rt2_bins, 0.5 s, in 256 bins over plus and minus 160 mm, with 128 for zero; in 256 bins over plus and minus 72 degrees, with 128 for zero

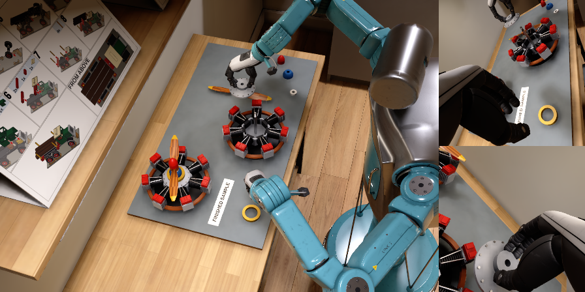R 546 -249 182, 1 0 -100, 99 -17 1, 30, tips 15 24 125, 21 69 125, 4 70 126. L 495 201 214, 0 0 -100, -41 91 0, 28, tips 15 -26 125, 21 -69 126, 4 -69 126. Base. Camera 491 908 1427, 8 -59 -81, -100 -3 -7

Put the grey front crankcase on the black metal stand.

0 99 203 137 128 128 128 214 128 128 128 128 128 128 128 128 128 128 128 128 128 128 128 180 128 128 128 128 128 128 128 128 128 128 128 128
